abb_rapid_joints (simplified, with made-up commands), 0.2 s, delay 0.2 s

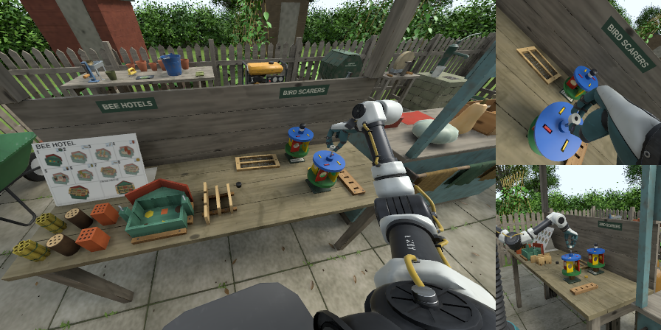R joints 40 52 78 55 -85 -14, 525 -557 262, 0 1 -100, 100 9 0, 16, tips 15 28 125, 24 58 126, 6 59 126, -10 42 56, -22 42 51. Torso joints 381. Base. Camera 80 -31 689, 70 -22 -68, -30 -95 0
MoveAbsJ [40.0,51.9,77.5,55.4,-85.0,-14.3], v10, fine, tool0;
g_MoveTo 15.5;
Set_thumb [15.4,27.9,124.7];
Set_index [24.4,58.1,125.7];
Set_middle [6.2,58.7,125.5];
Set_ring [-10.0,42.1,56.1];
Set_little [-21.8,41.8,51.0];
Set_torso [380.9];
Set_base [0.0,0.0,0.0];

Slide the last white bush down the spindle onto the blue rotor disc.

MoveAbsJ [39.5,51.9,76.0,55.4,-83.5,-15.8], v30, fine, tool0;
g_MoveTo 0.5;
Set_thumb [16.5,40.4,121.1];
Set_index [22.7,52.3,123.6];
Set_middle [5.6,52.9,123.3];
Set_ring [-10.4,41.6,56.8];
Set_little [-21.2,40.9,51.6];
